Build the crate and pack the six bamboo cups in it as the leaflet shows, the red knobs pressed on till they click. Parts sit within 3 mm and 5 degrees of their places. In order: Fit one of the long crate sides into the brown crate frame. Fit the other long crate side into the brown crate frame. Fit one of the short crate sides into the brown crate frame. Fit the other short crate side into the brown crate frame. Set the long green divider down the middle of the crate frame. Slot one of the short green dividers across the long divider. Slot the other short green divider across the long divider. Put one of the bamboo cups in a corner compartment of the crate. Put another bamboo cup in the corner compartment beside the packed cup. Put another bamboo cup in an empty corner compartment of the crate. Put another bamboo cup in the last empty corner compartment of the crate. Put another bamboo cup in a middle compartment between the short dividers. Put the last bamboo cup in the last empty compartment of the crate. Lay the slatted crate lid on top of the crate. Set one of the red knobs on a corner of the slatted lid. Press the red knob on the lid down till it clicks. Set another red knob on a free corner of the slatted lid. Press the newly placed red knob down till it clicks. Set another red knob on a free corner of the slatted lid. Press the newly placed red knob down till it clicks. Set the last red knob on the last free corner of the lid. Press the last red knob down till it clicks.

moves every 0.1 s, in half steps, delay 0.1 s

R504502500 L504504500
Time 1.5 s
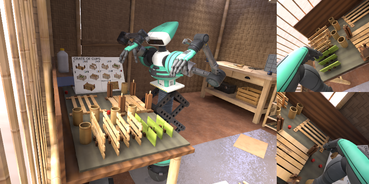C518 R491554575500600500413500451096t515488623i521606624m504606625r487607622l472604602e476517660 L563552495500600501587500549096t515512623i521394624m504394625r487393622l472396602e639565534

L504502498
Li501500500r500511501l500502501
Li502500500m501500500r500542494l502524507
Lm502500500r502564467l506554496
Li502500500r503552448l507561468
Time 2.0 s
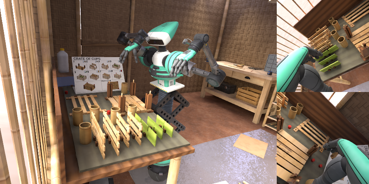C518 R491554576500600500413500451096t515488623i521606624m504606625r487607622l472604602e476517660 L563552495500600501587499549096t515512623i522395624m504394625r487409622l472402605e639565534

Lr502524456l504538454
Ll502512463
Lr500500495l500500483
Lr500499495l501500494
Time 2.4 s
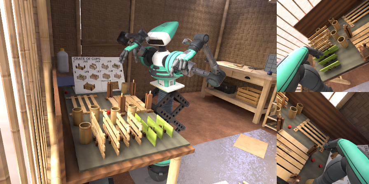C518 R491554576500600500413500451096t515488623i521606624m504606625r487607622l472604602e476517660 L563552495500600501587499549096t515512623i524395624m506394625r490460571l478461565e639565534

Lr500500498 B502504495
Lr500500498 B506513483
Lr500500498 B511526466
Lr500500498 B517538450
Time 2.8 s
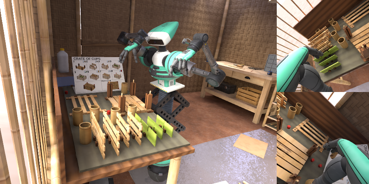C518 R490554576500600500412500453096t515488623i521606624m504606625r487607622l472604602e476517660 L561551494500600500588500547096t515512623i524395624m506394625r490460568l479461560e637565530

B522547439
B525552432
B525556431
B524554433
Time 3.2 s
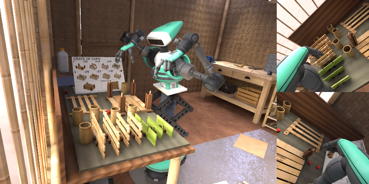C518 R482553569499600500405499468096t515488623i521606624m504606625r487607622l472604602e481517658 L539552477500600501595500532096t515512623i524395624m506394625r490460566l479461559e618565502

B522545439
B518534450
B512523465
B506511483
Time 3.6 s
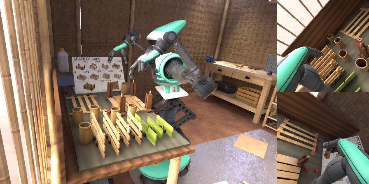C518 R469554565500600500401500485096t515488623i521606624m504606625r487607622l472604602e486519655 L509552464501600501599499514096t515512623i524395624m506394625r490460566l479461559e592564473

hold
hold
hold
hold
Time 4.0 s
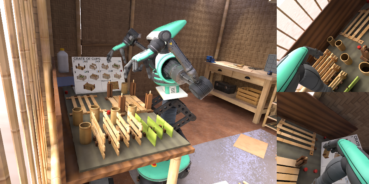C518 R469554566500600500401500488096t515488623i521606624m504606625r487607622l472604602e486518654 L505552464500600501599499512096t515512623i524395624m506394625r490460566l479461559e588564470

hold
hold
hold
hold
